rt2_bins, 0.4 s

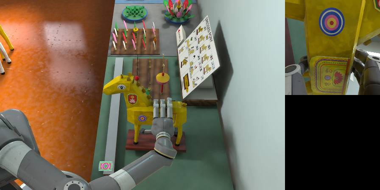R 727 -83 204, 50 81 -31, 15 27 95, 103, tips 0 -69 176, 30 57 178, 0 57 178, -30 69 177. Base. Camera 279 -698 1266, 31 55 -78, 87 -50 -1

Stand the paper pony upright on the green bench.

0 127 141 121 162 106 129 108 128 128 128 128 129 128 128 129 128 128 128 128 128 128 128
